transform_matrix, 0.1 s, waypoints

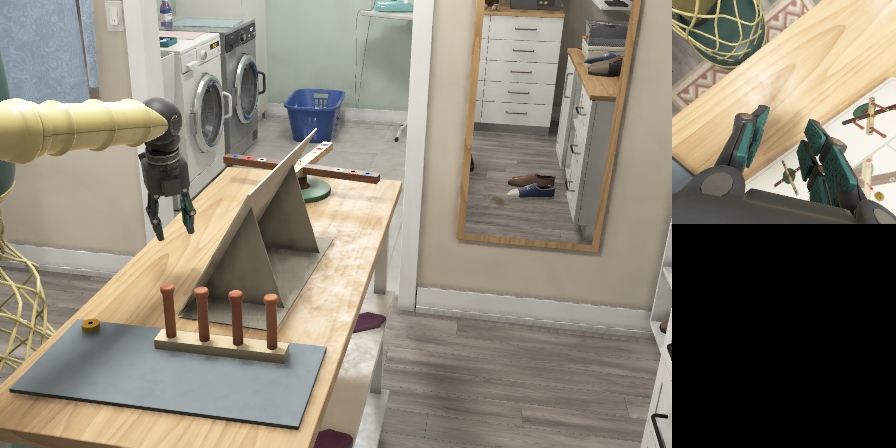R 584 -205 118, 1 18 -98, 91 40 8, 49. Camera 891 -1576 715, 2 92 -40, 100 -1 1
matrix: -0.405 0.914 0.008 0.584 0.900 0.397 0.180 -0.205 0.161 0.080 -0.984 0.118; gripper: 0.049

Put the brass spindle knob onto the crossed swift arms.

matrix: -0.450 0.893 -0.002 0.549 0.881 0.445 0.160 -0.276 0.144 0.070 -0.987 0.109
